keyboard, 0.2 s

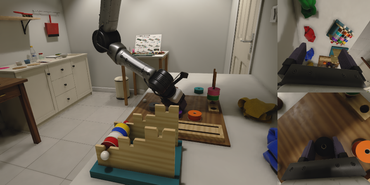R 157 324 695, 48 77 42, 66 0 -75, 51. L 138 -46 4, 0 100 0, -95 0 32, 94. Base. Camera 356, -2 35 94, 100 6 0

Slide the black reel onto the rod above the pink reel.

R> d1 r14 x2
